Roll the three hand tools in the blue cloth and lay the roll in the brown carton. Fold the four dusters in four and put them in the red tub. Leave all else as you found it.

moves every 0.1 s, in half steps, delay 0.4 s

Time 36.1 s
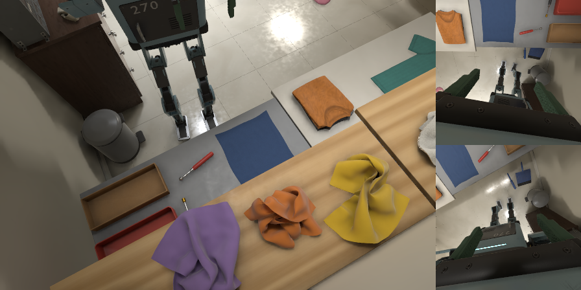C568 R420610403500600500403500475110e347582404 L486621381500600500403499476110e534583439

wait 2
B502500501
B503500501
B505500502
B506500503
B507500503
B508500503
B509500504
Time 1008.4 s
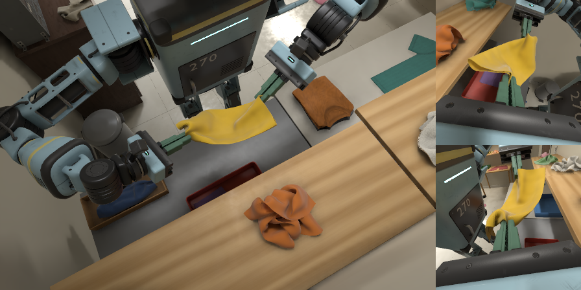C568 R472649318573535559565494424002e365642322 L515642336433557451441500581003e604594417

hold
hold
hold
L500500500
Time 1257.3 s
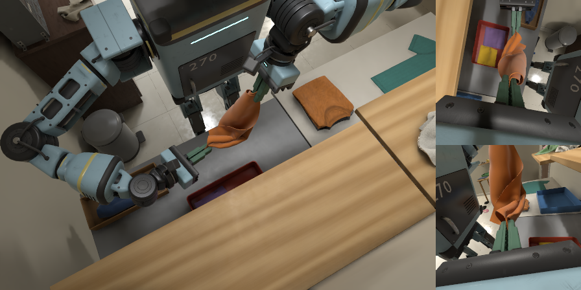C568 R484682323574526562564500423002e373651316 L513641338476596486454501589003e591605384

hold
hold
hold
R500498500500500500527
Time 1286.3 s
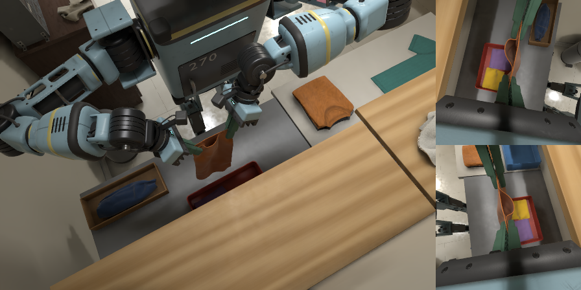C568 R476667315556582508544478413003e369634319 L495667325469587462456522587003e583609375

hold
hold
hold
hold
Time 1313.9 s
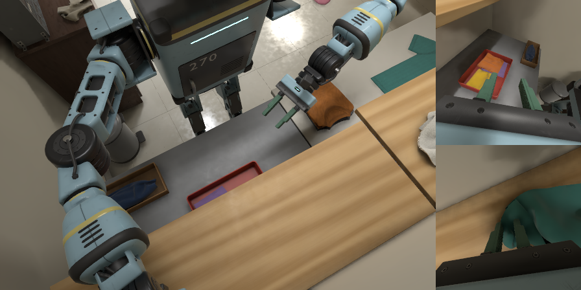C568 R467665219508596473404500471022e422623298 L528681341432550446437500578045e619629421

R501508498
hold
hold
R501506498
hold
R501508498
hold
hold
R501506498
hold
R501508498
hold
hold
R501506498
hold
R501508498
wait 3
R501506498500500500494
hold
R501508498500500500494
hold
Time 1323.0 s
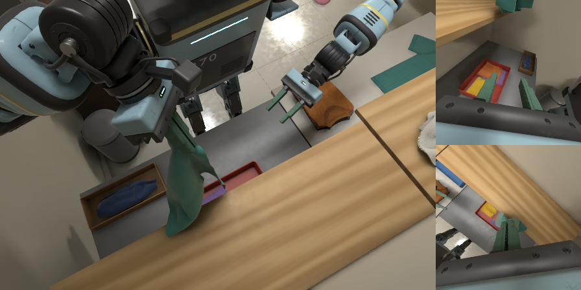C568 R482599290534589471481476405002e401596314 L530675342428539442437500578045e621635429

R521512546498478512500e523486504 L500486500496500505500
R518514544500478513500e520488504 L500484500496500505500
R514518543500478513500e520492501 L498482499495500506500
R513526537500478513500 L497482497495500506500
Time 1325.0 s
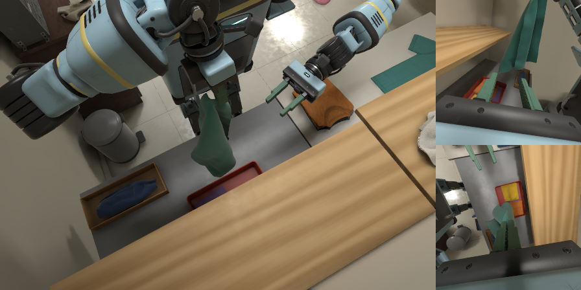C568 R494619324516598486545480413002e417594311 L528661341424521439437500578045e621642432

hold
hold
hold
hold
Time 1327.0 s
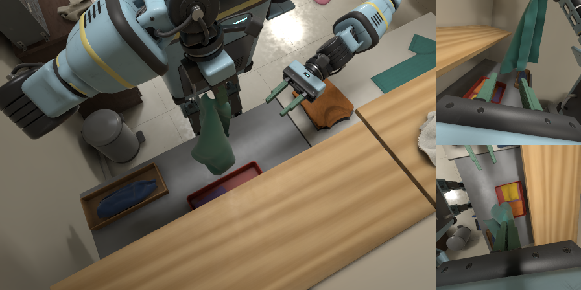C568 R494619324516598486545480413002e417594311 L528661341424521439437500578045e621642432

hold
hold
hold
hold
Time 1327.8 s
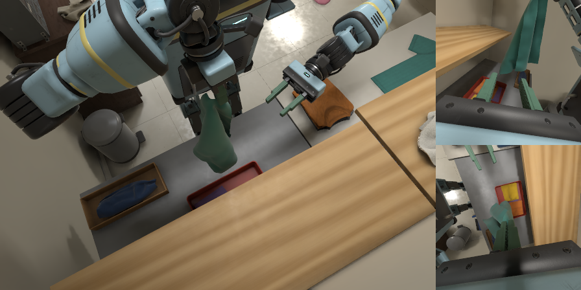C568 R494619324516598486545480413002e417594311 L528661341424521439437500578045e621642432

hold
hold
hold
hold
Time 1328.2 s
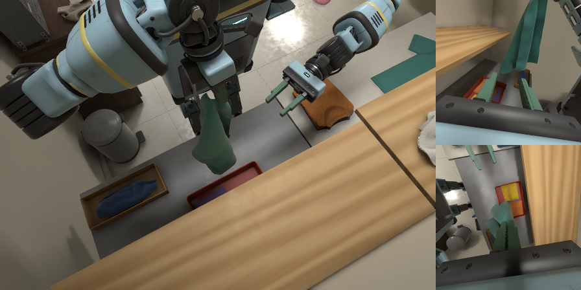C568 R494619324516598486545480413002e417594311 L528661341424521439437500578045e621642432

hold
hold
hold
hold
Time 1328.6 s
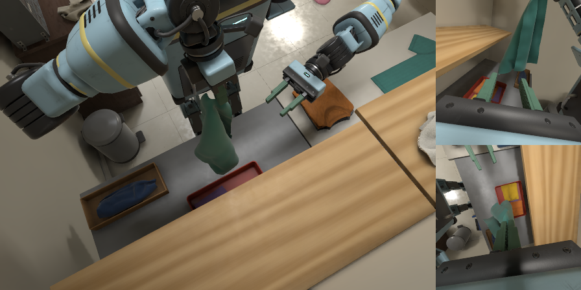C568 R494619324516598486545480413002e417594311 L528661341424521439437500578045e621642432

hold
hold
hold
hold
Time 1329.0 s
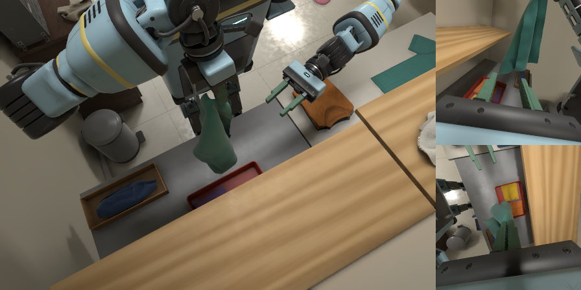C568 R494619324516598486545480413002e417594311 L528661341424521439437500578045e621642432

hold
hold
hold
hold
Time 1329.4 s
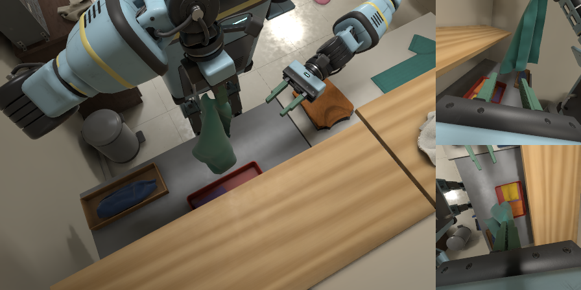C568 R494619324516598486545480413002e417594311 L528661341424521439437500578045e621642432

R500500500500492500500 L494506498499502504494
R500500500500484500500e497502497 L488514498496504507500
R500500497500482500500 L487516497494504508495
R500498500500480500500 L487514497494504508500
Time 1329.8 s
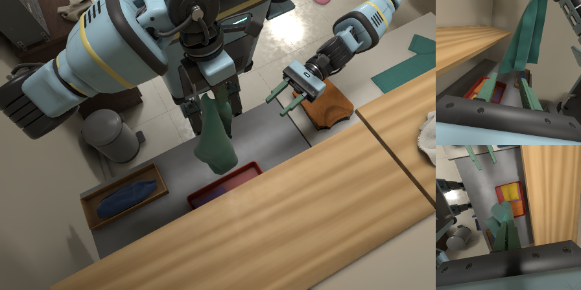C568 R494619324516598486545480413002e417594311 L528661341424521439437500578045e621642432

R500500500500480500500 L487514497496504507500
R500500500500482500500 L487512497495504506500
R500500500500482500500 L485512496494504508500
R500500500500480500500 L487514497495504509500
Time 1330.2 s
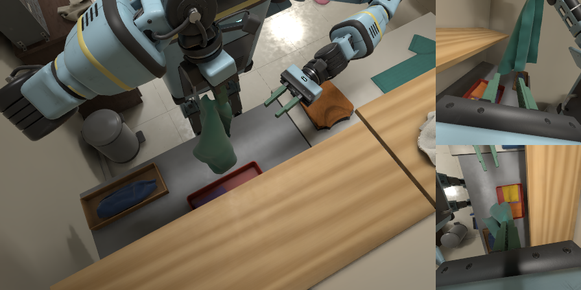C568 R494618324517598487554480418002e416595311 L526663341421515440440500580034e621649431

R500500500500480500500 L487514497495504509500
R500500500500482500500 L487512497494504508500
R500500500500482500500 L485512496495506506500
R500500500500482500500 L485512496495504506500
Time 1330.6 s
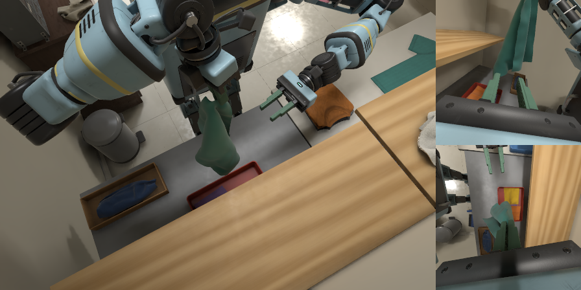C568 R494618324519598490565480427002e416597309 L523667340419508442442500582034e618661430

R500500500500482500500e497506497 L485510496494504508500
R500500500500480500500 L487510497495506509500
R500500500500480500500 L487510497496506507500
R500502500500482500500 L484512497496506507500
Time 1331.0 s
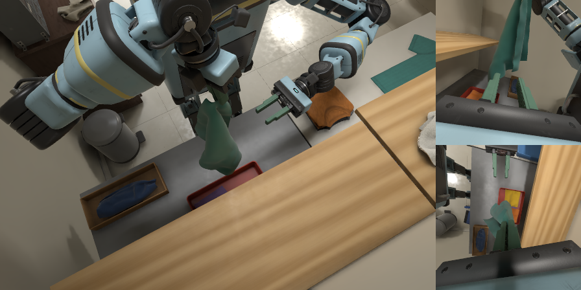C568 R494618324520598493574480436002e416599308 L520669339417503445445500583034e615672430

R500500500500482500500 L483510496495506509500
R500500500500480500500 L485510496495506509500
R500500500500480500500 L485510496495506509500
R500500500500482500500 L485508496495506509500
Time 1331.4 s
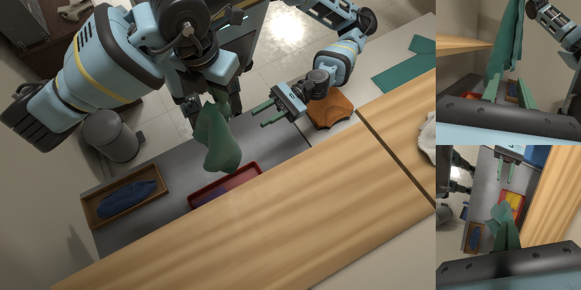C568 R494619324521598496583480448002e416600307 L517671338414496448448500586034e609682429

R500500500500482500500e498502499 L484508497496506507500
R500500500500482500500 L483508496496506507500
R500500500500482500500 L483508496495506509500
R500498500500482500500 L485508496496504507500
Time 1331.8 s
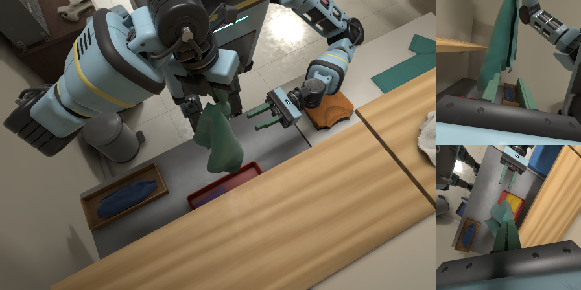C568 R494619324522598499590480462002e417602306 L513674337412487453453500588034e603691428

R500500500500488500500 L491506498499502504500
hold
hold
hold
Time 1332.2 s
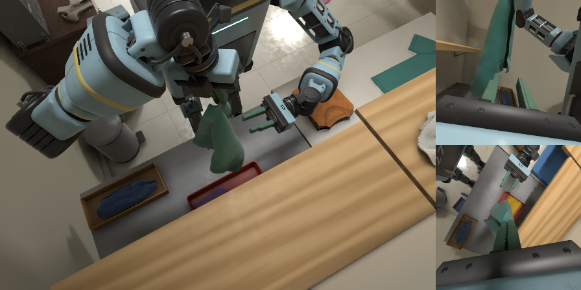C568 R494619324522598502594479473002e417603306 L510675336412481458457500590034e597698426

hold
hold
hold
hold
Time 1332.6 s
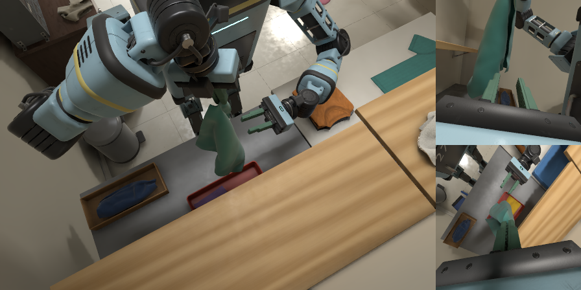C568 R494618324522598503595479478002e418604305 L509676336412479458458500591034e595700426

hold
hold
hold
hold
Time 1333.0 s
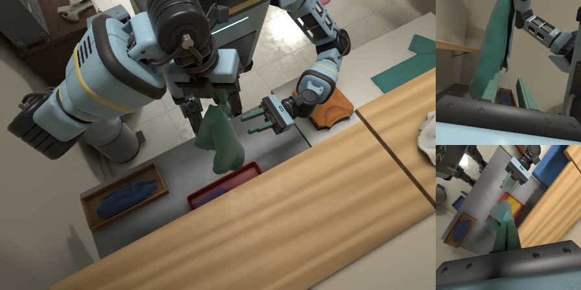C568 R494619324522598503595479478002e418604305 L509676336412479458458500591034e595700426

hold
hold
hold
hold
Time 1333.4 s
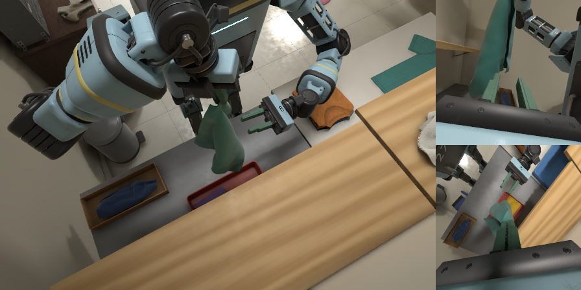C568 R494619324522598503595479478002e418604305 L509676336412479458458500591034e595700426

hold
hold
hold
hold
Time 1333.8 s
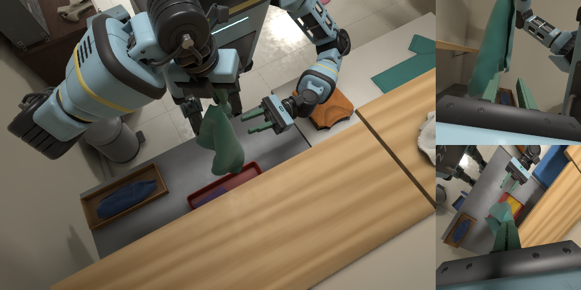C568 R494619324522598503595479478002e418604305 L509676336412479458458500591034e595700426

hold
hold
hold
hold
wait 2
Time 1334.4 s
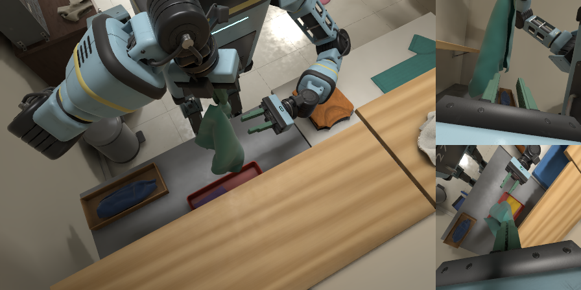C568 R494619324522598503595479478002e418604305 L509676336412479458458500591034e595700426

hold
hold
hold
hold
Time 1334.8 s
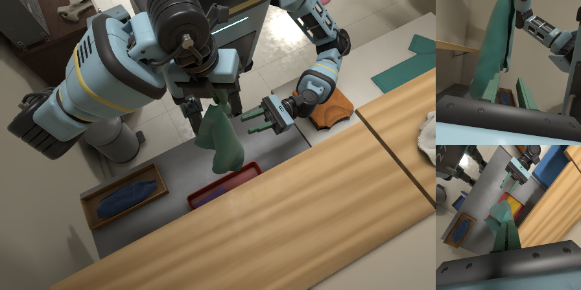C568 R494619324522598503595479478002e418604305 L509676336412479458458500591034e595700426

hold
L488498495500502500497
L478498492e498498477
L475498489
L475496489
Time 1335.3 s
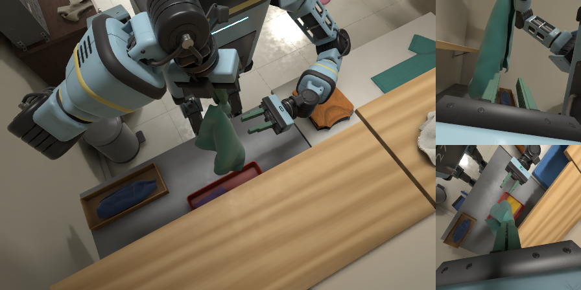C568 R494619324522598503595479478002e418604305 L509676336412479458458500591034e595700426

L476496491498502499500
L476496491
L476496491
L476496491
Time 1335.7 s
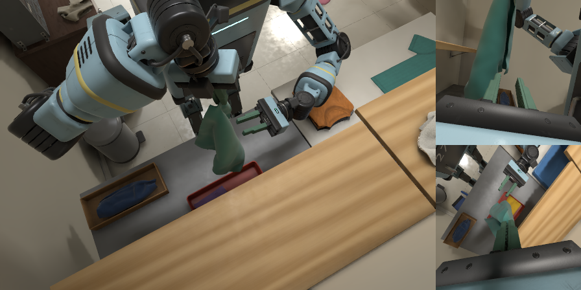C568 R494619324522598503595480478002e418604305 L505676334411479459458500591031e594700422

L475496489
L475496489
L476494491
L478494489
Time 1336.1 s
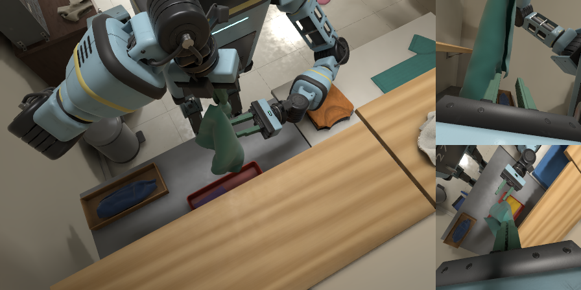C568 R494619324522598503595479478002e418604305 L499675332411479460459500591031e592701417

L478494489e495494475
L478496489e495492475
L478494489
L476494491
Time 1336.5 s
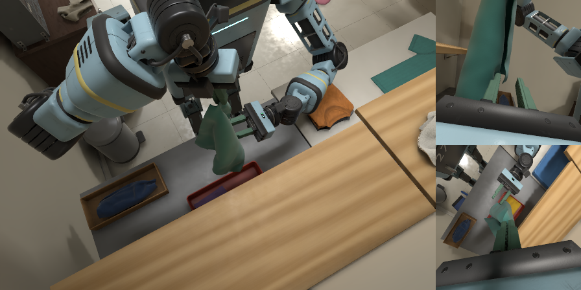C568 R494619324522598503595479478002e418604305 L494673330411479460459500591031e590701412

hold
L496498499
hold
L500500500
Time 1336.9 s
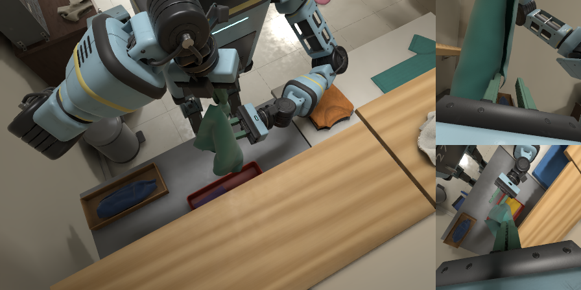C568 R494618324522598503595479478002e418604305 L489672328411479460459500591031e588700407

hold
hold
hold
hold
